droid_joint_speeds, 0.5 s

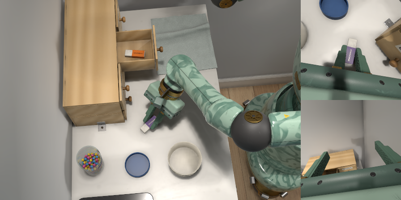R joints 69 1 5 131 56 -146 -129, 553 -285 420, 97 -8 -22, -7 -100 6, 110. L joints 102 5 -117 75 -147 96 90, 629 94 25, 48 40 -78, 64 -77 0, 21. Torso joints 258. Camera 617 507 1119, 1 -41 -91, -100 8 -4

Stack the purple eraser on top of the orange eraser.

[0.00, 0.00, 0.00, 0.00, 0.00, 0.01, 0.00, 0.00, 0.36, 0.18, 0.14, 0.37, 0.14, -0.09, -0.40, 0.86, 0.000]
